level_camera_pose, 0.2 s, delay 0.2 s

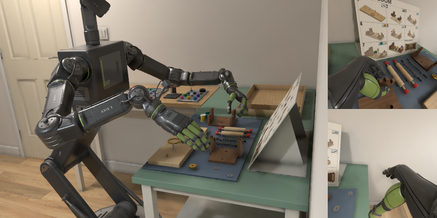R 59 434 962, 44 89 11, 62 -22 -76, 96, tips 15 -12 123, 21 106 124, 4 106 125, -13 107 122, -28 104 102. L 285 533 1479, -42 67 -61, -82 0 57, 27, tips 15 -26 124, 21 -68 125, 4 -67 125, -12 -68 122, -27 -71 109. Base. Camera 608, -3 31 95, 100 9 0
R515609490544589511562478424096t500500500i500500500m500500500r500500500l500500500 L571633620458567439418500557027t500500500i500500500m500500500r500500500l500500500 B500500500

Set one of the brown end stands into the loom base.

L570638618458567438418501557027t500499500m500500499
